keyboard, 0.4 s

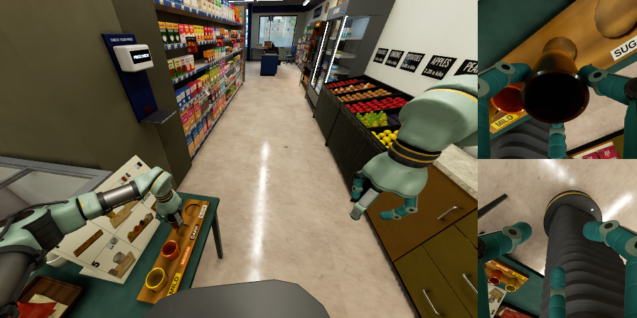R 302 325 227, 0 100 0, 0 0 -100, 60, tips 0 -38 147, 33 19 147, -33 19 146. L -271 623 382, 1 100 3, 25 -3 97, 54, tips 0 33 146, 33 -19 146, -29 -17 146. Base. Head -5 38. Camera 759, 0 62 79, 100 0 0

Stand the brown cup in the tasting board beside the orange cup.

R> x1 L> d9 f52 w3 x15
